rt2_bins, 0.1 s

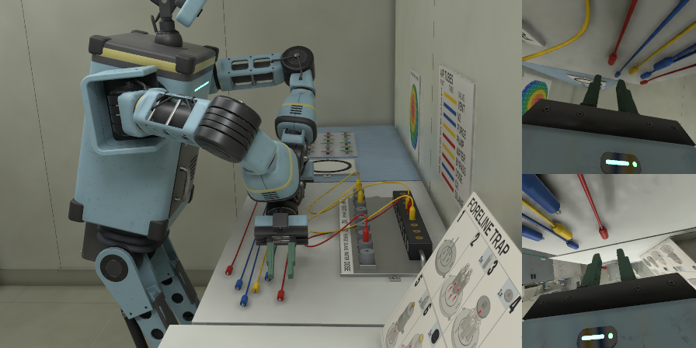R 349 -401 56, 2 -78 -62, 100 3 0, 28. L 348 216 56, 2 79 -62, -100 3 0, 28. Base. Camera 461 -1527 570, -12 96 -26, 99 11 -5

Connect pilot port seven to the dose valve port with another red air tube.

0 128 128 127 128 128 128 189 128 128 127 129 128 128 189 128 128 128
